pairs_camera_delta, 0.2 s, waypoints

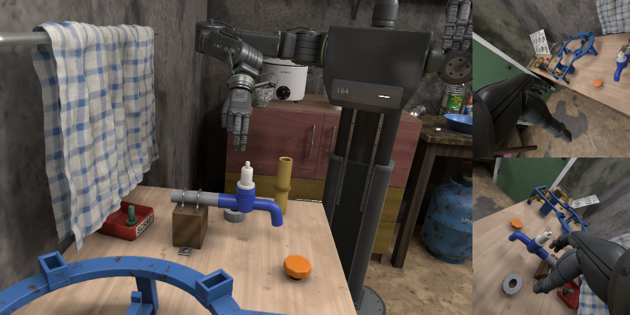R 11 -40 798, -7 93 36, -9 35 -93, 72, tips 12 -3 105, 20 81 106, 5 81 105, -9 34 55, -18 33 49. L 391 -209 627, -6 93 36, 49 -29 82, 81, tips 13 10 103, 18 -89 104, 3 -89 105, -11 -90 102, -24 -88 86. Base. Camera 1315, 6 -93 -36

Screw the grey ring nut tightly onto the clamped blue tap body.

R: position x=-9 y=+82 z=+45 rotation rx=+0.2 ry=-0.3 rz=-0.2 grip=-1 thumb thumb_x=+0 thumb_y=+0 thumb_z=+0 index index_x=+0 index_y=+0 index_z=+0 middle middle_x=+0 middle_y=+1 middle_z=+0 ring ring_x=+0 ring_y=+0 ring_z=+0 little little_x=+1 little_y=+0 little_z=+0 | L: position x=+0 y=+1 z=-1 | base forward=+0 left=+0 turn_left=+0.0
